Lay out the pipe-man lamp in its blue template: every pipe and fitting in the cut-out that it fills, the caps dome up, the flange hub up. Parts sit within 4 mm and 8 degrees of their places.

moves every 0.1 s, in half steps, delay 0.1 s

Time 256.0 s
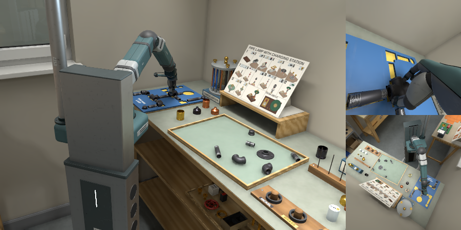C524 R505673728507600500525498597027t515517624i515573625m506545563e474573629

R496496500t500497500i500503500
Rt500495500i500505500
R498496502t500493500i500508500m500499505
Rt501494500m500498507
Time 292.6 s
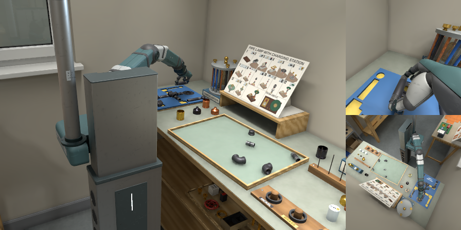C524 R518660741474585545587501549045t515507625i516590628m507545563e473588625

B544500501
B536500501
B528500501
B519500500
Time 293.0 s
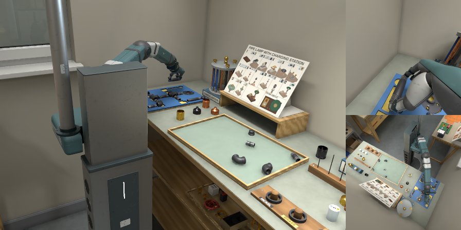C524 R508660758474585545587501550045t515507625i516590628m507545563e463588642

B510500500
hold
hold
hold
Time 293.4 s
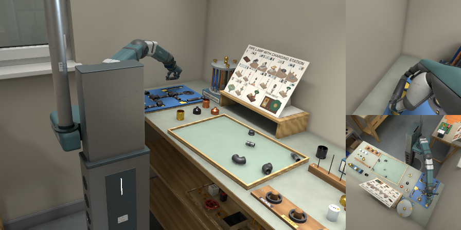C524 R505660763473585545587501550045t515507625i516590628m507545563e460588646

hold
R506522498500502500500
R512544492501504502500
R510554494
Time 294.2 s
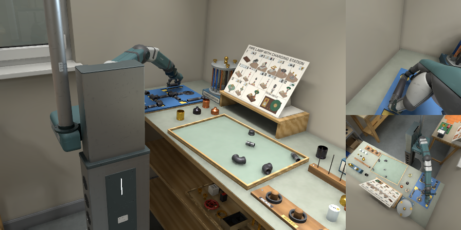C524 R507672761474585546588501548045t515507625i516590628m507545563e462595647

hold
hold
hold
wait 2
R499498498
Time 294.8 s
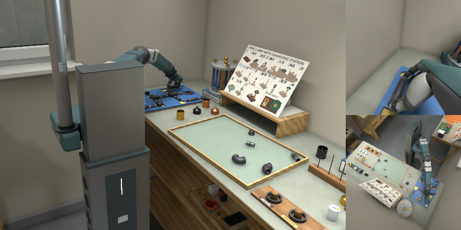C524 R507674761474585546588501548045t515507625i516590628m507545563e462596648

hold
hold
Rt502520499i500483501
hold
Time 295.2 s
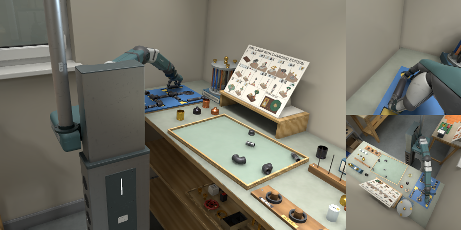C524 R507674761474585546588501548045t515507625i516590628m507545563e462596647

Rt502515499i500487501
Rt500505500i500495501
Rt500499500i501500500
Rt500497500i501501500
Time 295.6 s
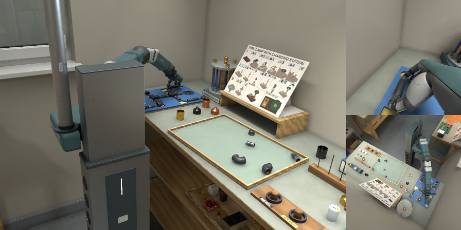C524 R507674761474585546588501548047t516507625i515593627m507545563e462596647

Rt500497500
hold
hold
R498498501
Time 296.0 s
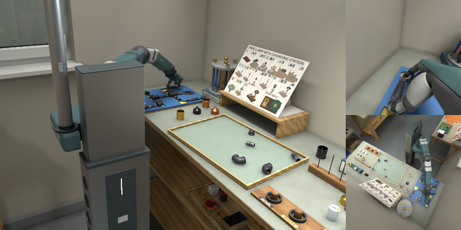C524 R507674761474585546588501548050t515503625i516592628m507545563e462596647

hold
R500498500t500501501
hold
hold
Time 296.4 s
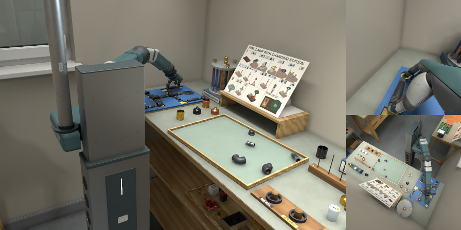C524 R507674761474585546588501548050t515503625i516592627m507545563e462596648

R500498500t500502500
Rt500496499i499507498m500499511
Rt500501500i499503499m500499510
Rt500504501i499497501m500500505
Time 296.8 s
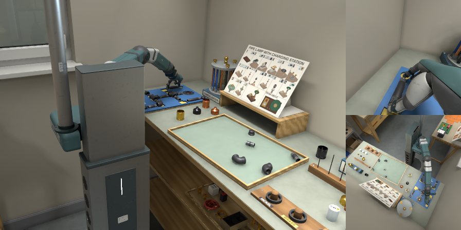C524 R507673761474585546588501548052t515502625i516594627m507543568e462595647

Rt500494499i499504498m500500503
R500496500t500495499i500504498
R500474500t500501499i500503499
R499450496t501515500i501490502m500500498
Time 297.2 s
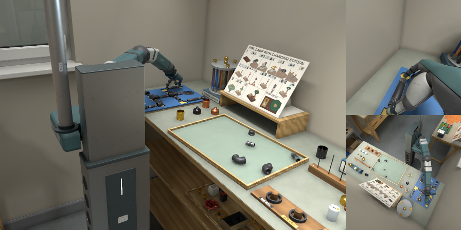C524 R507673761474585546588501548056t515499625i515596626m507543573e462595647

R491438477t500503500i500497500m500500501
R484442453499498498500t500510500i500492499
R473462426497498497500t500509499
R466484405496498498500t500509499i500493499
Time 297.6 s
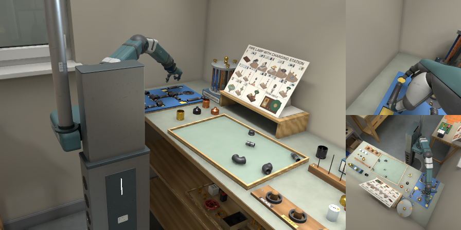C524 R505661755474585546587500549041t515509625i515588626m507543574e460581644

R463498398t500508500i500490500
R463500395496500498500t500502500i500488500
R463502395494498500500t500502500i500495500
R463500395494498500500t500502500i500495500
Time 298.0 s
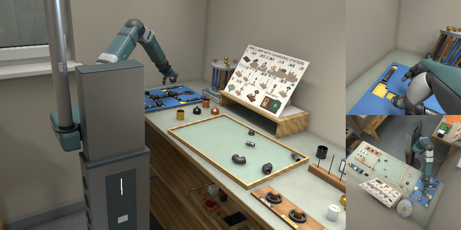C524 R497660733475586544587500549027t515518624i515577626m507543574e457561634

R463502395496500498500t500507499i501492499m500500499
R463502395496500498500t500501500i500498500m499500500
R461502396494500500500t500507499i500492499m500500499
R463500398494500500500t499498500i499503500m500500501
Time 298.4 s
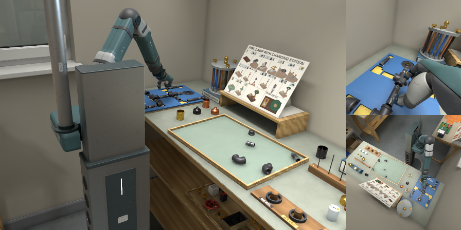C524 R490660710477588542587499549021t515522624i516572625m506543574e453549623

R466500405496500498500t500498500
R469500414496500498500t500496501
R472502424
R477502436497500500500
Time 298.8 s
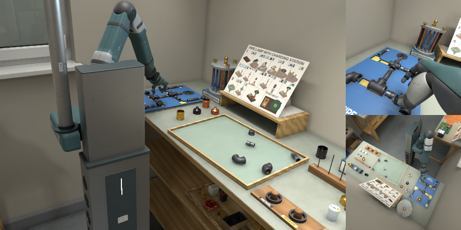C524 R483660690478589540587500549023t515520624i515574625m506543575e449540614

R486500462497500500500
Rm500500499
hold
hold
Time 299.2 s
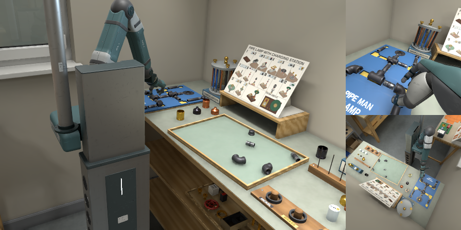C524 R481660683478589540587500549024t515520625i515574625m506543574e447537609

hold
hold
B499500500
B494500500
B487500500
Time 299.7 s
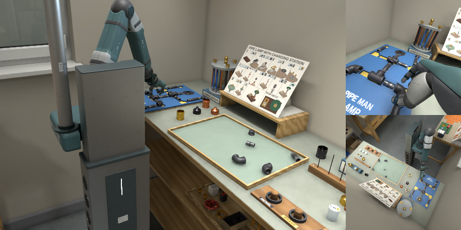C524 R481660683478589539587500549024t515520625i515574625m506543574e447538609

B480500500
B474500500
B468500499
B462500499
